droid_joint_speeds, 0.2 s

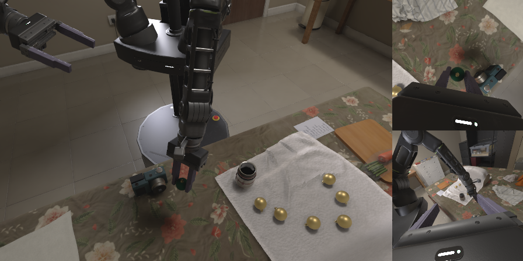R joints 47 32 54 101 21 67 79, 475 -45 485, -14 90 -41, 99 13 -4, 110. L joints -2 45 -22 105 23 10 132, 575 273 152, 33 -7 -94, -20 -98 0, 39. Torso joints 499. Camera 897 462 798, -62 -26 -74, -36 93 -3

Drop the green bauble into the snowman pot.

[0.00, 0.00, 0.00, 0.00, 0.00, 0.00, 0.00, 0.00, 0.49, -0.40, 0.13, 0.48, 0.04, -0.23, -0.26, 0.67, 0.000]
